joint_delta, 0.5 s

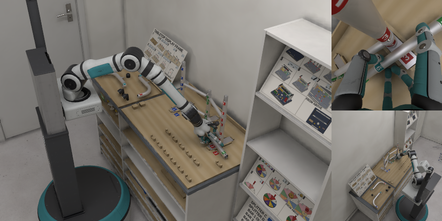R joints 36 58 80 53 20 102, 695 -375 42, 53 -5 -84, -84 7 -54, 27, tips 0 -24 144, 96 -31 142, 10 18 141, -9 19 147, -95 -31 142. Torso joints 675. Base. Camera -231 -1771 1488, 34 72 -60, 91 -42 1

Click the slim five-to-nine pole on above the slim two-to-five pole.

R493497506506494499509t500497502i515495488m505503504r494503500l484495489 B500500500
